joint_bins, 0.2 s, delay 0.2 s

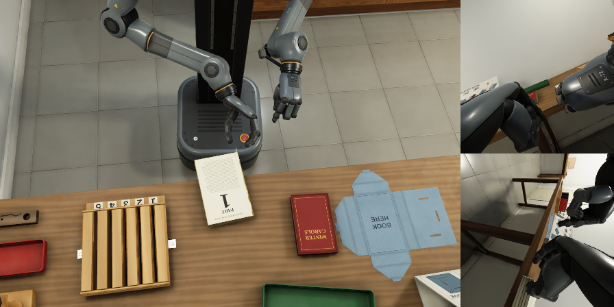R joints 5 27 -61 109 -33 -40 -10, 475 30 895, 82 -16 -55, 19 98 0, 36, tips 17 20 124, 26 73 124, 6 73 124, -15 74 121. L joints -37 21 -30 128 -43 -27 65, 418 145 929, 49 -23 -84, -87 -13 -48, 0, tips 24 -44 80, 23 -47 124, 6 -44 75, -13 -40 67. Torso joints 735. Base. Camera 1006 -71 1975, -41 6 -91, 3 100 5

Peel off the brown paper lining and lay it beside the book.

130 127 128 126 131 128 128 97 128 128 128 128 128 128 128 128 128 128 128 128 128 128 128 128 128 128 128 0 128 128 128 128 128 128 128 128 128 128 128 128 128 128 128 128
